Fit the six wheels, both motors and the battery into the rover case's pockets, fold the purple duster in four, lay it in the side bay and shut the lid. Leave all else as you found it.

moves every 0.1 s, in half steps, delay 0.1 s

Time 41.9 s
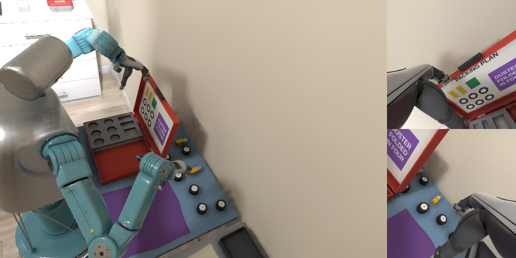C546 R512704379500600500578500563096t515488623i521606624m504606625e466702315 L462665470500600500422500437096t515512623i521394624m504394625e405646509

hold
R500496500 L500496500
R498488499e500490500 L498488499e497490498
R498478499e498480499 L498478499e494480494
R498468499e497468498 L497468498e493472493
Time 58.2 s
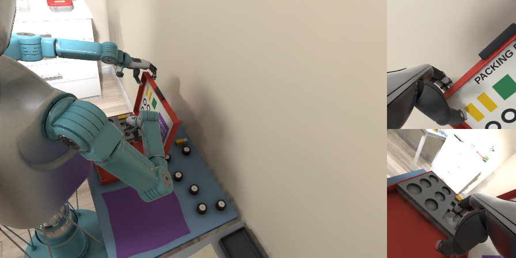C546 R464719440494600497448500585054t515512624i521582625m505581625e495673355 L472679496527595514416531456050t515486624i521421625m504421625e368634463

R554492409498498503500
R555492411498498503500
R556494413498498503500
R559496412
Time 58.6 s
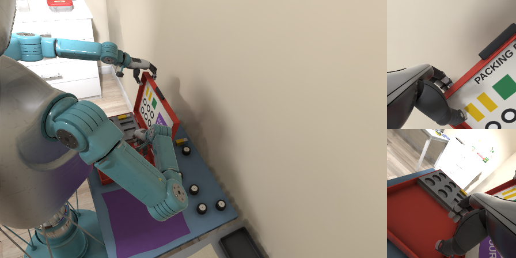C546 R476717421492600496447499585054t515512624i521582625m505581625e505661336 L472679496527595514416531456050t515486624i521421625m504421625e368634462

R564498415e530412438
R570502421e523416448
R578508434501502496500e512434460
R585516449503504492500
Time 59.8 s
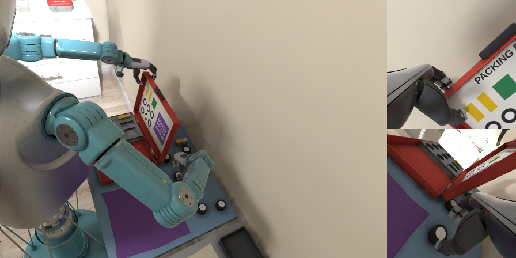C546 R519730407499600500451500587054t515512624i521582625m505581625e510650328 L472679496527595515416530456050t515486624i521421625m504421625e368634462

hold
R500500500
R500502500
R500514500
R500528500
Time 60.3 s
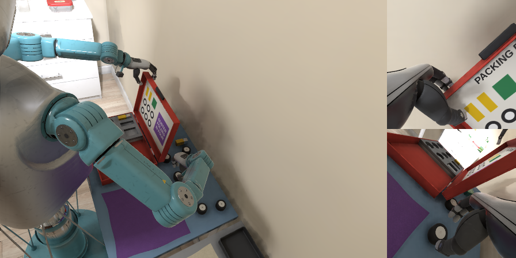C546 R519730407500600500451500587054t515512624i521582625m505581625e510651328 L472679496527595514416530456050t515486624i521421625m504421625e368634462

R500532500
R500530500t500503500i500497500m500497500
R500524500t500505500i500495500m500495500
R500516500t500505500m500495500
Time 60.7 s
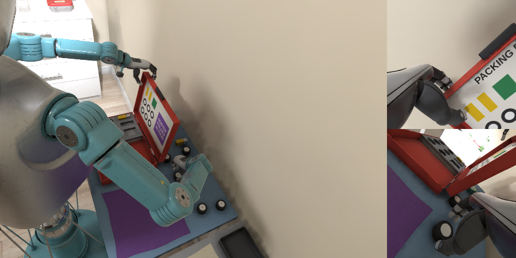C546 R519736407499600500451500587053t515513624i521581625m505580625e507656330 L472679496527595514416530456050t515486624i521421625m504421625e368634462

R500508500t500504500i500495500m500495500
Rt500504500i500496500m500496500
Rt500504500i500496500
hold
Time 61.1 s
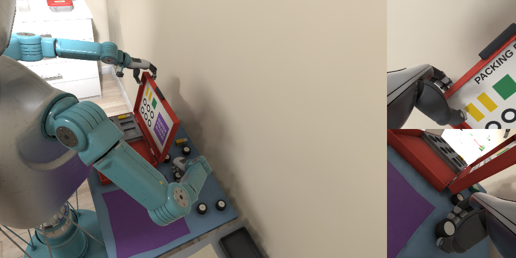C546 R519739407500600500451500587041t515518624i521575625m505574625e506657331 L472679496527595514416530456050t515486624i521421625m504421625e368634462

Rt501513498i500492499m500495499
Rt502523495i500486497m500492498
Rt502523494i500485497m500491498
R498498499t501521495m500491498
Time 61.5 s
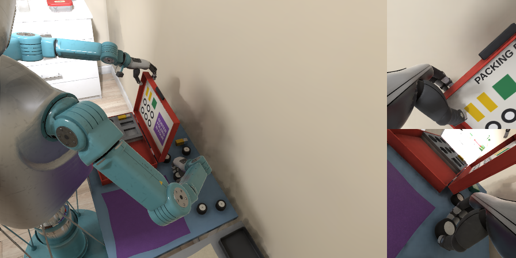C546 R519738407500600500451500587034t516523624i521572625m504572625e506657331 L472679496527595514416530456050t515486624i521421625m504421625e368634462

R497486498t501517496i499488498m500492498
R492472494t500513497i499491498m500494498
R475464480499498497500t500510498i500493499m500495499
R454460469t500507499i500495499m500496499
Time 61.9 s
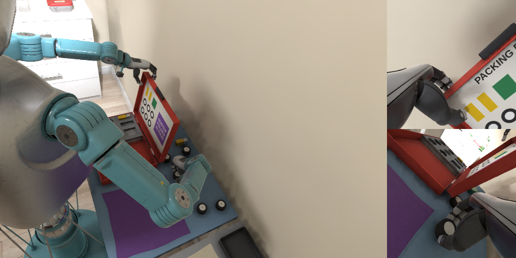C546 R517734406500600500451500587034t515522624i521571625m504571625e507655329 L472679496527595514416530456050t515486624i521421625m504421625e368634462

R432456464500496500500t500505499i500497499m500497499
R417454469t500504499m500498499e515432460
R407460488502498504500t500504499i500498499e514448478
R402466509t500505499i500498500e506480492
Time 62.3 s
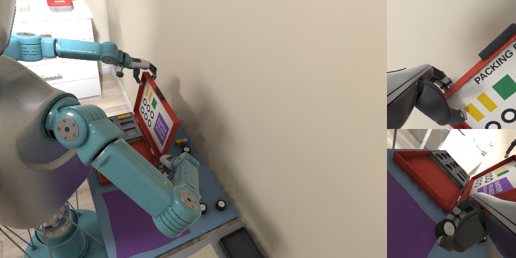C546 R502725399501600500449501586035t515520624i521571625m504571625e510642319 L472679496527595514416531456050t515486624i521421625m504421625e368634462

R405476530502500504500t501509499i500496500m500497500e491524506
R408484547t501511498i500494499m500496499e477560513
R415490561501502503500t501511498e463586526
R420496569t501510499m500495499
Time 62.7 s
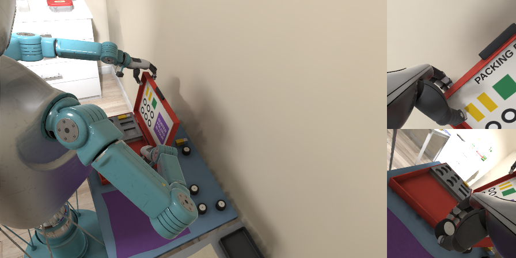C546 R482721406499600501449499586034t515521624i521571625m504571626e509645320 L472679496527595515416530456050t515486624i521421625m504421625e368634463

R421500575502502501500t501508499m500496499
R423502576i499495499
R426502578500502500500t500507498i499496499
R428504579500504500500t500506499i500497500m501497499
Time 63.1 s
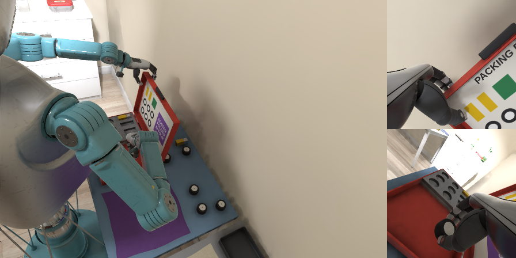C546 R465721422499600501451498587035t516521625i521571625m504571626e499665330 L472679496527595515416530456050t515486624i521421625m504421625e368634462

R428506579500504500500t500505499m501498499
R429508577t500507499
R434510576499502497500m500497499
R440510571
